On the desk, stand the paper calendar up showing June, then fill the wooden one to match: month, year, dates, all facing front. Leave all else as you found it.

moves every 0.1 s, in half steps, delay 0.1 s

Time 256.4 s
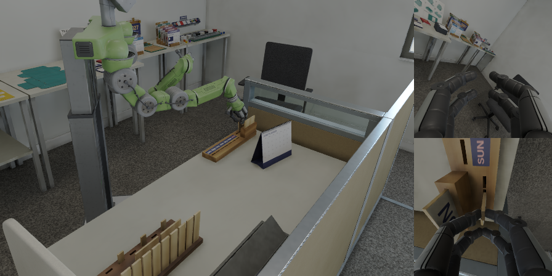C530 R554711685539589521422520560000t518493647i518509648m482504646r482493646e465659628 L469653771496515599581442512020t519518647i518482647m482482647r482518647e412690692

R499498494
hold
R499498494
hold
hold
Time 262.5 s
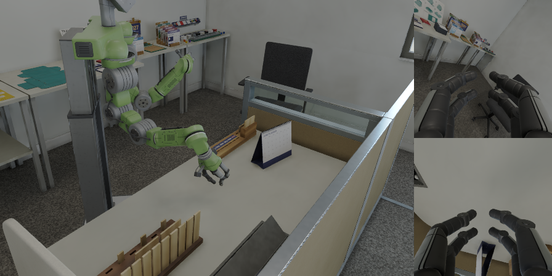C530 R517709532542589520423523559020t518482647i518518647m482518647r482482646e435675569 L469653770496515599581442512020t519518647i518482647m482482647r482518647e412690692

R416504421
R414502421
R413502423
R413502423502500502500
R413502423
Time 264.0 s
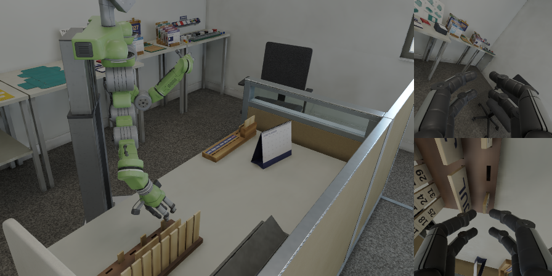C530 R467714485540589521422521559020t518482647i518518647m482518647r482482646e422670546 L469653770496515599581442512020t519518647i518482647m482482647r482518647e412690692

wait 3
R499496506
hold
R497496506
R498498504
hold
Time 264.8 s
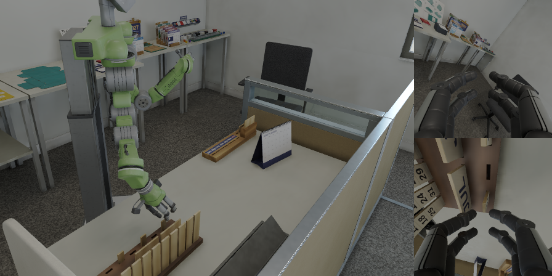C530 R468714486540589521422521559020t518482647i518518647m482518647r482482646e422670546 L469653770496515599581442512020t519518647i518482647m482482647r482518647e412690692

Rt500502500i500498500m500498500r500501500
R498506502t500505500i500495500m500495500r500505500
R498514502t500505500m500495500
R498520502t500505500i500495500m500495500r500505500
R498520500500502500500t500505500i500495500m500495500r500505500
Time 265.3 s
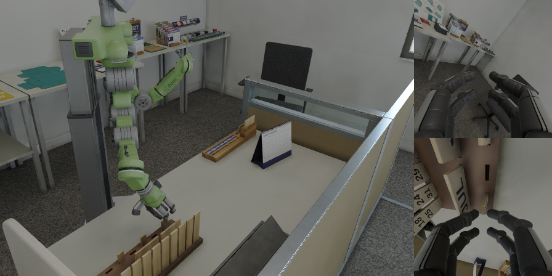C530 R468716486540589521422521559012t518487647i518514647m482514647r482486647e422671547 L469653770496515599581442512020t519518647i518482647m482482647r482518647e412690692

R498514500t500505500i500495500m500495500r500505500
Rt500505500i500495500m500494500r500505500
Rt500501500i500499500m500494500r500505500
Rr500505500
Rt500505498i500492497m500495497r500505498
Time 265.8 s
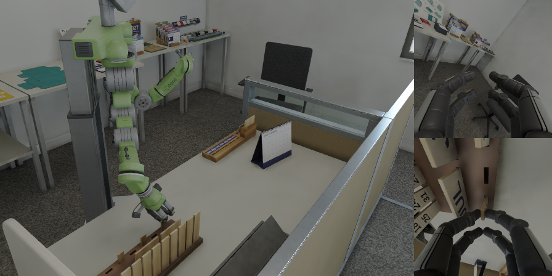C530 R468719486540589521423521560004t518491647i518511647m482507647r482492647e422673547 L469653770496515599581442512020t519518647i518482647m482482647r482518647e412690692

Rt500510496i500485494m500488494r500511494
Rt500514493i500480490m500483490r500517490
hold
Rt500514494i500481491m500483491
R498492502t500513494
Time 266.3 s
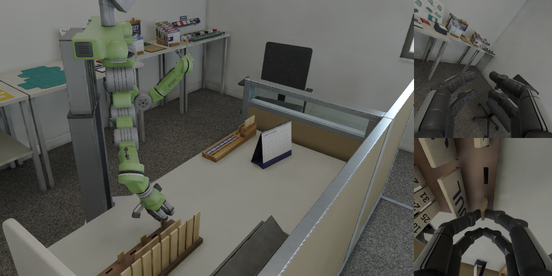C530 R468719486540589521423521560001t518492646i518509647m482505646r482494646e422673547 L469653770496515599581442512020t519518647i518482647m482482647r482518647e412690692

R498484502
R500476502
R502470504
R520470522
R548474545
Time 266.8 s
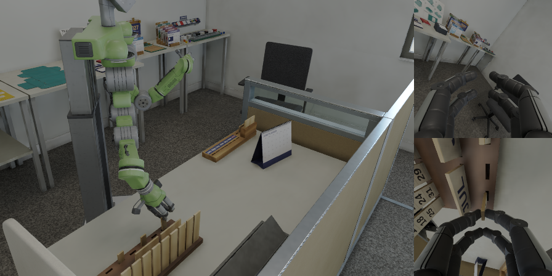C530 R468714487540589520423521560001t518493647i518509647m482505646r482494646e422671547 L469653770496515599581442512020t519518647i518482647m482482647r482518647e412690692

R570482563
R579488572
R583492575
R583494575
R583496575
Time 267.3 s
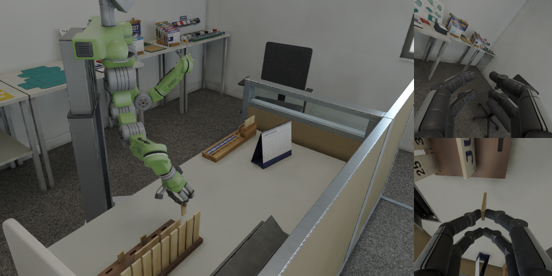C530 R487711504540590520423521560001t518493647i518509647m482505646r482494646e427672556 L469653770496515599581442512020t519518647i518482647m482482647r482518647e413690692

R583494577
R583494577
R583494577
R580494579
R578494582
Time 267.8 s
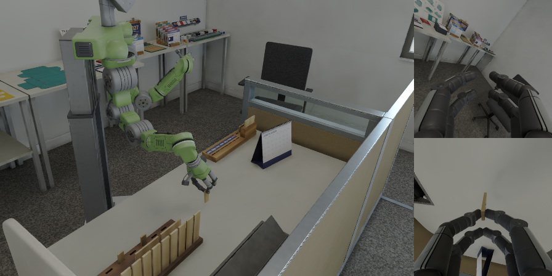C530 R509710523540590520423521560001t518493647i518509647m482505646r482494646e433674564 L469653770496515599581442512020t519518647i518482647m482482647r482518647e412690692

R574494584
R569492588
R565492591
R561494595502498500500
R554494598
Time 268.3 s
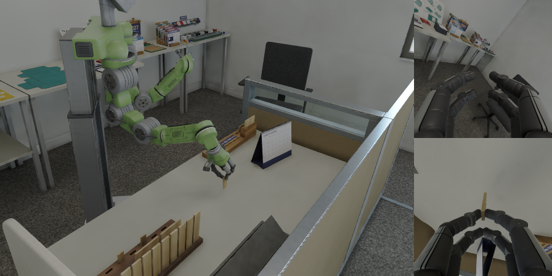C530 R528709546540590520423521560001t518493647i518509647m482505646r482494646e439674571 L469653770496515599581442512020t519518647i518482647m482482647r482518647e412690692

R550494602
R544494603500500498500
R540492605
R533492608
R527492611
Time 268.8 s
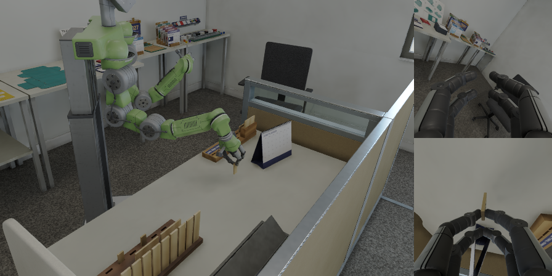C530 R541707573539590521422520559001t518493647i518509647m482505646r482494646e444674579 L469653770496515599581442512020t519518647i518482647m482482647r482518647e412690692

R519494610
R515494612
R511494612
R509494613
R505494613
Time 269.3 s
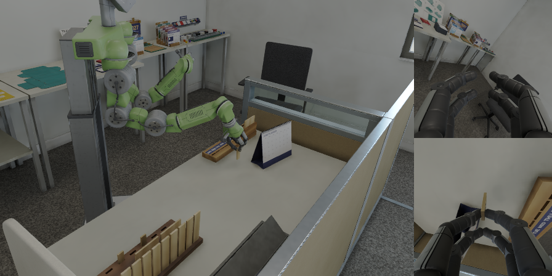C530 R545706602540589521422521560001t518493647i518509647m482505646r482494646e446673589 L469653771496515599581442512020t519518647i518482647m482482647r482518647e412690692

R503494613
R503496613
R503496613
R503494611
R503494611
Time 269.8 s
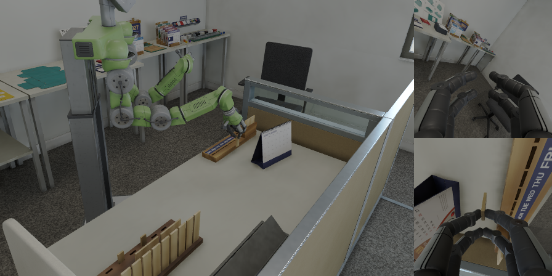C530 R546706632540590521422521559001t518493647i518509647m482505646r482494646e449672599 L469653771496515599581442512020t519518647i518482647m482482647r482518647e412690692

R503494613
R503494613
R501494611
R501496607502500500500
R504502597
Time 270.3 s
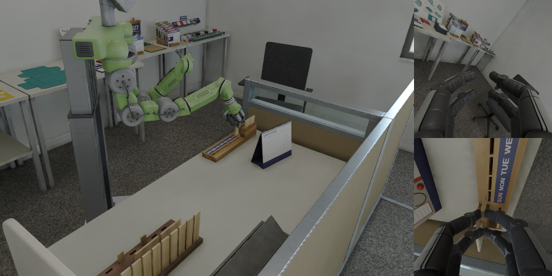C530 R547705661539590521422520559001t518493647i518509647m482505646r482494646e455667612 L469653771496515599581442512020t519518647i518482647m482482647r482518647e412690692

R506510583
R506520557
R509528533
R507528513
R504518504
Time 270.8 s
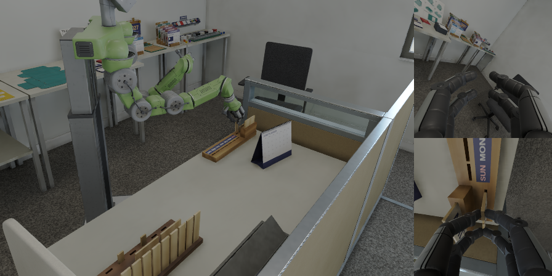C530 R549710678539590521422520560001t518493647i518509647m482505646r482494646e460663623 L469653771496515599581442512020t519518647i518482647m482482647r482518647e412690692

R500508502
hold
hold
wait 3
R499498494
hold
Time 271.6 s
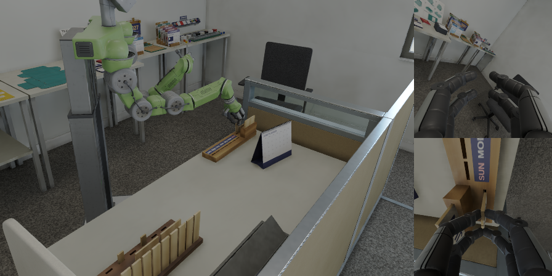C530 R550711679539589521422520560001t518493647i518509647m482505646r482494646e461663623 L469653771496515599581442512020t519518647i518482647m482482647r482518647e412690692

hold
hold
R498500498
R500504496
R502506496498502500500
R500506496
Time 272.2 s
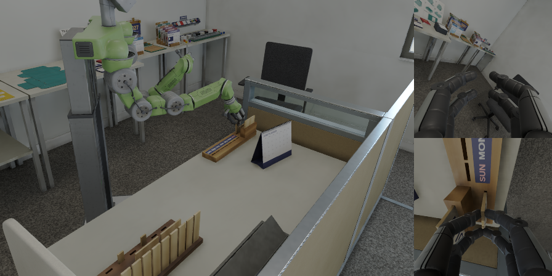C530 R550712678539590521422520560001t518493647i518509647m482505646r482494646e461664623 L469653771496515599581442512020t519518647i518482647m482482647r482518647e412690692

R498504498
R498506498
R498506498502500500500
R498508498502500502500
R500506496504500504500
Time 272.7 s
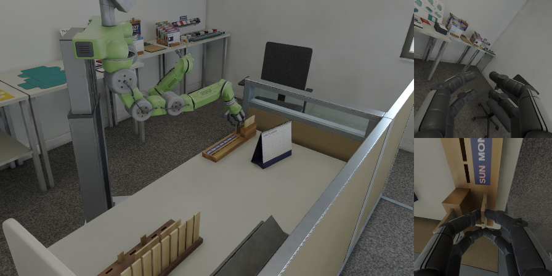C530 R550714678539590521423520560001t518493647i518509647m482505646r482494646e461664623 L469653771496515599581442512020t519518647i518482647m482482647r482518647e412690692

R502506496504500504500
R502506496504500504500
R500508496504500504500
R500508496
R500508496504500502500
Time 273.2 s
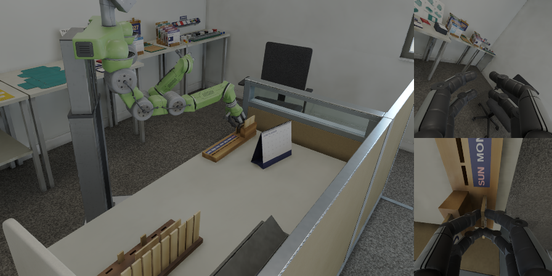C530 R551717678535591523422515561001t518493647i518509647m482505646r482494646e463663623 L469653771496515599581442512020t519518647i518482647m482482647r482518647e412690692

R500504496504500502500
R498502498502500502500
hold
hold
R498498498495500493500t500512494i500483492m500485492r500514493
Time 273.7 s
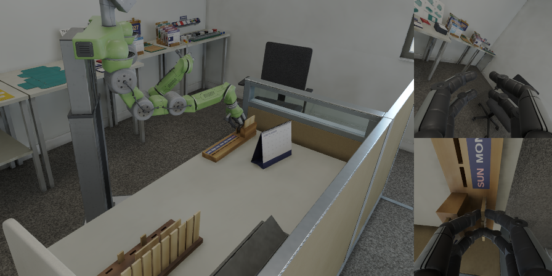C530 R551718677534591524422513561001t518493647i518509647m482505646r482494646e463663622 L469653771496515599581442512020t519518647i518482647m482482647r482518647e412690692

R496498500491500487500t500505498i500492497m500493497r500507497
R494498501489500485500t500499500i500500501m500501500r500499500
R492494503489500485500t500499500i500501500
R491484505489500487500t500499500i500501500m500501500r500499500
R487474507493500491500t500499499i500502499m500502499r500498499
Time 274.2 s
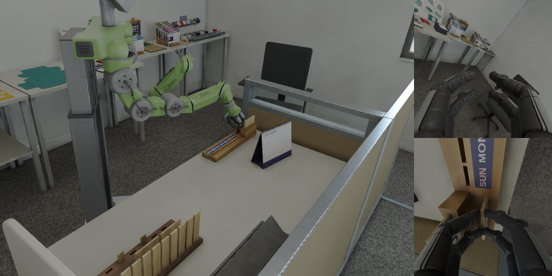C530 R550717678544588517424526559005t518490647i518511647m482507646r482492646e460666623 L469653771496515599581442512020t519518647i518482647m482482647r482518647e412690692

R483464510496500496500t500497499i500504499m500503499r500497499
R473458511t500491499i500509499m500511500r500490500
R458442496500502500500t500490500i500509500m500513501r500488501e476504496 Le502498500
R449434473500506500500
R471448445502518502500
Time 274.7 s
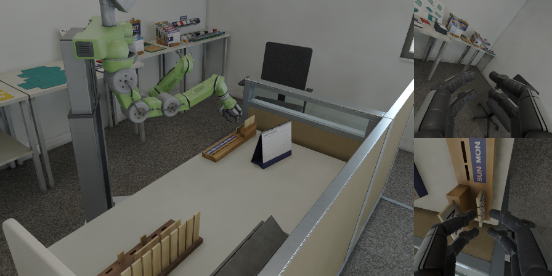C530 R544706679547587515425530559022t518481646i518519646m482517646r482483646e455666624 L469653771496515599581442512020t519518647i518482647m482482647r482518647e412690692

R504468426504532504500
R523482414505538507500
R523484412506540505500
R515482409506540505500
R509480408504540502500
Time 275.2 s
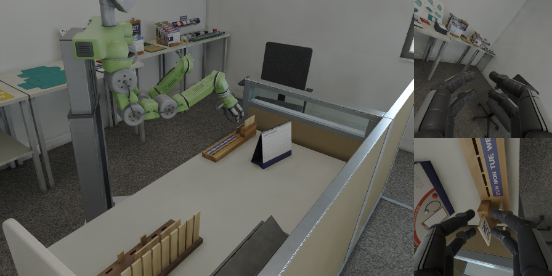C530 R545699659546588505445525580025t518479646i518521647m482521647r482479646e453666618 L469653771496515599581442512020t519518647i518482647m482482647r482518647e412690692

R506480406504538502500
R502482406504538502500
R498484403506540503500
R496484401506540503500
R492484401504540502500
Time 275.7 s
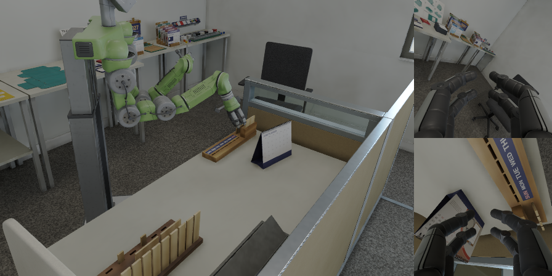C530 R546694634544590493475519595026t518479646i518521647m482521647r482479646e453664610 L469653771496515599581442512020t519518647i518482647m482482647r482518647e412690692

R488484400504540502500
R484486398504538502500
R482486398504538500500
R481486395504540500500
R477488395504540500500
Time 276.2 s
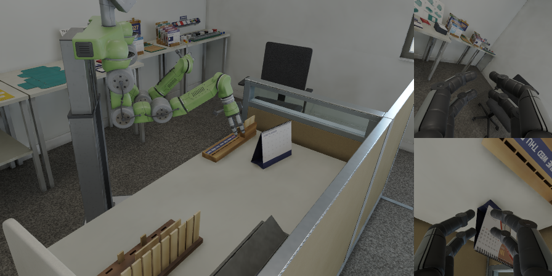C530 R543691608539591483509515598026t518479646i518521647m482521647r482479646e450663601 L469653771496515599581442512020t519518647i518482647m482482647r482518647e412690692

R473490395502540500500
R468490396502540500500e489504471 Le502498500
R466490396502538500500
R465492394504538500500
R461492393502540498500
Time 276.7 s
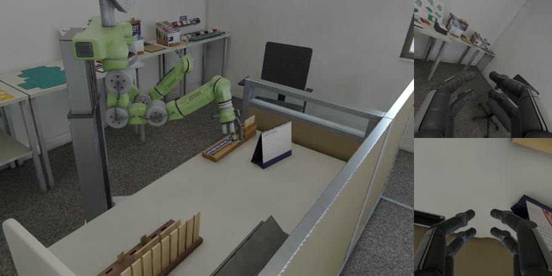C530 R536688580531591474543511590026t518479646i518521647m482521647r482479646e447663593 L469653771496515599581442512020t519518647i518482647m482482647r482518647e412690692

R458494395502540498500
R456494395502538498500
R454496395502538498500
R452498397502540498500
R452498399502540500500
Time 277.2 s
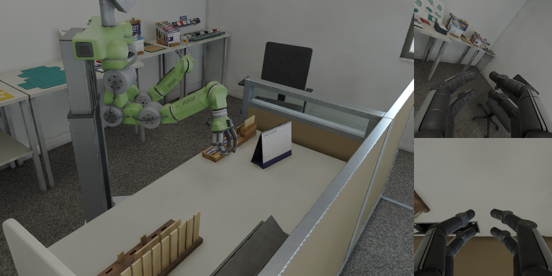C530 R525687553522592467571507570026t518479646i518521647m482521647r482479646e442662585 L469653771496515599581442512020t519518647i518482647m482482647r482518647e412690692

R450498400500538500500
R448500400500538498500
R444502402500538498500
R442502402500538498500
R441502404500538498500
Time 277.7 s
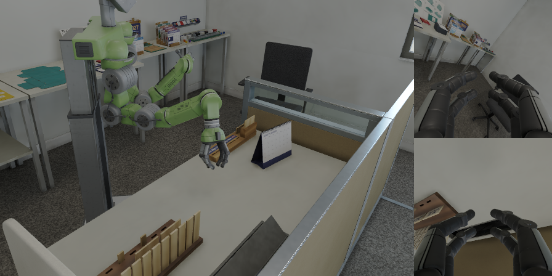C530 R512688526511592463591506541026t518479646i518521647m482521647r482479646e440661578 L469653771496515599581442512020t519518647i518482647m482482647r482518647e412690692

R439504405500540496500
R437506407498540498500
R435506407498538498500
R435506409498538498500
R433506413498538498500
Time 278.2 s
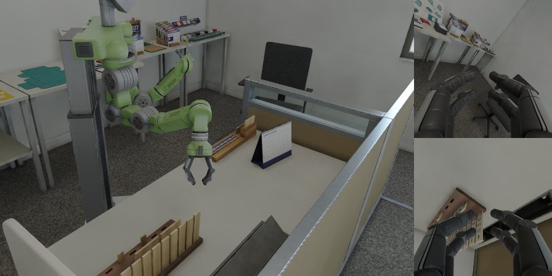C530 R496689501500592462600503508026t518479646i518521647m482521647r482479646e439660569 L469653770496515599581442512020t519518647i518482647m482482647r482518647e412690692

R430508414498540498500
R430508416498540496500
R428508420496540496500
R425510424496538498500
R425512428496538498500
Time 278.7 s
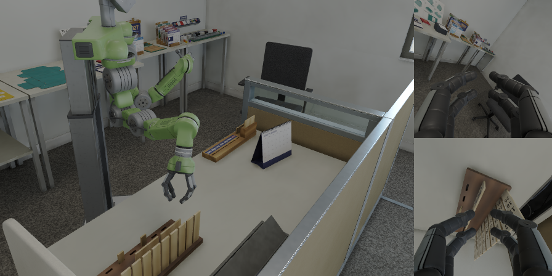C530 R478692479489592463596500472026t518479646i518521647m482521647r482479646e437659559 L469653770496515599581442512020t519518647i518482647m482482647r482518647e412690692

R425510430496538498500
R424512434496538498500
R424512436496540500500
R422512440496540498500
R421510446494538497500
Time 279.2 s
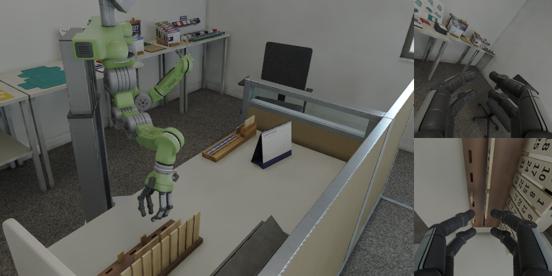C530 R458696461478592467580498441026t518479646i518521647m482521647r482479646e435657548 L469653770496515599581442512020t519518647i518482647m482482647r482518647e412690692

R424510452494536499500
R434510461496532500500
R454506475496522500500
R475502489498512500500
R490498497
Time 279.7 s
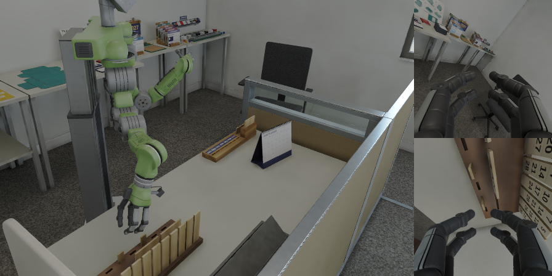C530 R442699450471591471562495421026t518479646i518521647m482521647r482479646e431655539 L469653770496515599581442512020t519518647i518482647m482482647r482518647e412690692

hold
hold
hold
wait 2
R499498506
hold
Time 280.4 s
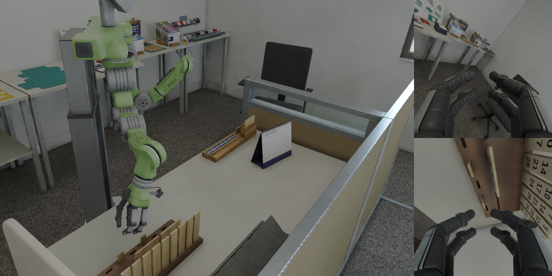C530 R441698450470591472561495421026t518479646i518521647m482521647r482479646e431654538 L469653770496515599581442512020t519518647i518482647m482482647r482518647e412690692

hold
hold
hold
R498490502e500492500 L498492502e500492500
R498476502e500480500 L498478502e500478500
R498460502e500464500 L498464502e500464500
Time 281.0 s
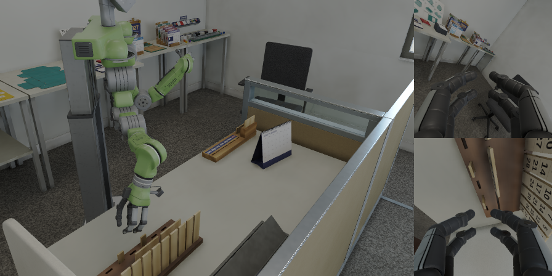C530 R442697451470591472561495421026t518479646i518521647m482521647r482479646e431654539 L469651770496515599581442512020t519518647i518482647m482482647r482518647e412689692

R496450502e500454500 L496452502e502456500
R496444502e500450500 L496444502e506452501
R498446502e500452500 L498446502e504452500
R500448502e500452500 L498452502e502452500
R500450502e500452500 L498454502e500454500
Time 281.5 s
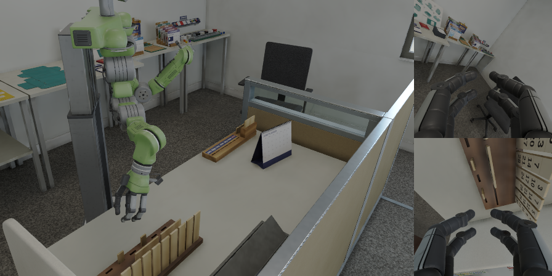C530 R441684451470591472561495421026t518479646i518521647m482521647r482479646e431643539 L469639770496515599581442512020t519518647i518482647m482482647r482518647e413678693

R498454502e500456500 L498456502e498454500
R498454502e500456500 L498456502e500454500
R496456502e500456500 L498456502e500456500
R498456502e500456500 L498456502e500456500
R498462502e500460500 L498464504e496458500
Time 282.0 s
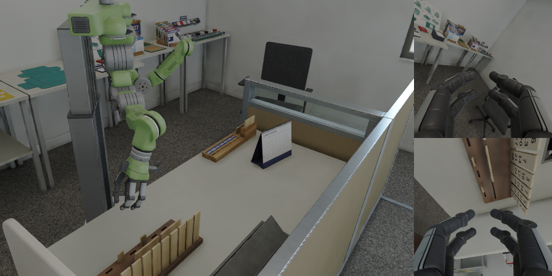C530 R441673451470591472561495421026t518479646i518521647m482521647r482479646e431631539 L469627770496515599581442512020t519518647i518482647m482482647r482518647e413666693

R498474502e500470500 L498478504e494468497
hold
R498498502
hold
hold
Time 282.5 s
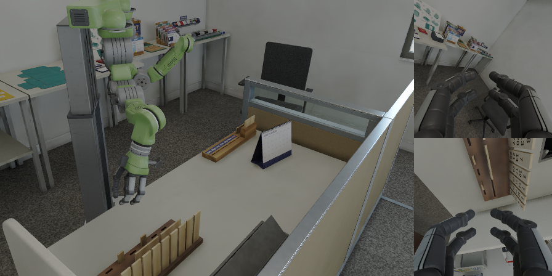C530 R441669451470591472561495421026t518479646i518521647m482521647r482479646e431625539 L469623770496515599581442512020t519518647i518482647m482482647r482518647e412660692

hold
B498498503
B490492515
B479482533
B469472550
B464465560
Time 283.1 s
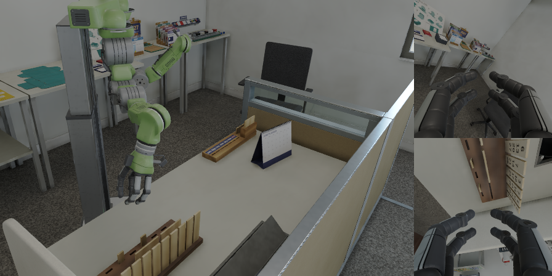C530 R447668451471591470564495424026t518479646i518521647m482521647r482479646e432625537 L461624772492515598580442516020t519518647i518482647m482482647r482518647e406660690

B462464562
B466468555
B474477542
B486487523
hold
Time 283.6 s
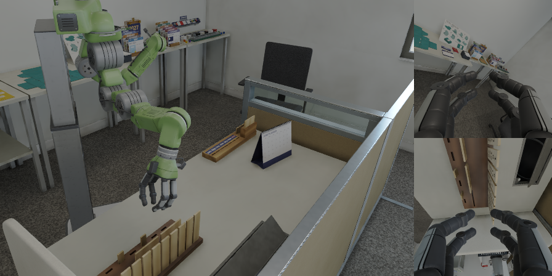C530 R466669444478592466578495438026t518479646i518521647m482521647r482479646e436625529 L417622761473514595575441530020t519518647i518482647m482482647r482518647e381660674

hold
L501504508
hold
hold
hold
